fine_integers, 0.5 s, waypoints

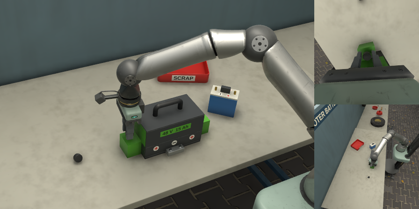R 469 451 925, 0 0 -100, 99 -13 0, 30. Camera -519 916 1918, 68 -39 -63, -45 -89 6
46851,45114,92483,-23622,-20676,-73,3029

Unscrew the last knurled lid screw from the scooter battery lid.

47294,44875,92520,-29359,-11184,-53,2029
